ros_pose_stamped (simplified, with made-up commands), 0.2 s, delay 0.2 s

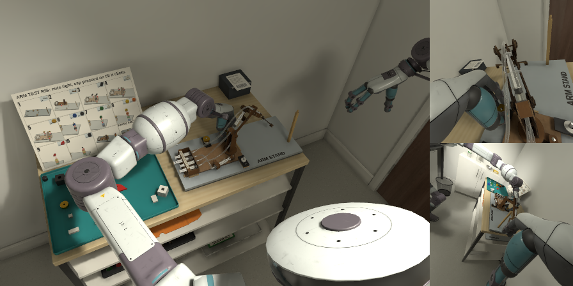R 804 -449 224, 0 1 -100, 9 100 1, 119, tips 21 -14 152, 30 130 154, 6 130 155. L 870 71 63, -10 -16 -98, -84 54 0, 17, tips 23 -37 152, 33 -74 153, 8 -74 152. Base. Camera -36 240 1015, 66 -9 -75, -10 -99 4
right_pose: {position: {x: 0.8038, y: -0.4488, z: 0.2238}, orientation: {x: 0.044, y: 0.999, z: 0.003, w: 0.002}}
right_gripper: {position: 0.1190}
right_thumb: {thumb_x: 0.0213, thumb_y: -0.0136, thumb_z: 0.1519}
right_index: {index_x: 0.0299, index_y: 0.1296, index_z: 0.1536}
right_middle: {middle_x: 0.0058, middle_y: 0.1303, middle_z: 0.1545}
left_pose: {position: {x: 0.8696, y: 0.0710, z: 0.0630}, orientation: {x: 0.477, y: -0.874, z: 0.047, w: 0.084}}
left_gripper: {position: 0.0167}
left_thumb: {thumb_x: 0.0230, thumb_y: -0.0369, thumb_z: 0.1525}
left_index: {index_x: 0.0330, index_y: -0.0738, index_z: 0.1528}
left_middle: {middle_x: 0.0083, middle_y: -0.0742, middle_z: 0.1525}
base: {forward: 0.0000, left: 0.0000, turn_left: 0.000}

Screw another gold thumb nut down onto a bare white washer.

right_pose: {position: {x: 0.8046, y: -0.4493, z: 0.2222}, orientation: {x: 0.044, y: 0.999, z: 0.003, w: 0.001}}
right_thumb: {thumb_x: 0.0212, thumb_y: -0.0135, thumb_z: 0.1519}
right_index: {index_x: 0.0300, index_y: 0.1295, index_z: 0.1536}
right_middle: {middle_x: 0.0057, middle_y: 0.1302, middle_z: 0.1545}
left_pose: {position: {x: 0.8736, y: 0.0686, z: 0.0630}, orientation: {x: 0.214, y: -0.972, z: 0.020, w: 0.092}}
left_gripper: {position: 0.0017}
left_thumb: {thumb_x: 0.0217, thumb_y: -0.0555, thumb_z: 0.1467}
left_index: {index_x: 0.0329, index_y: -0.0707, index_z: 0.1517}
left_middle: {middle_x: 0.0084, middle_y: -0.0705, middle_z: 0.1505}
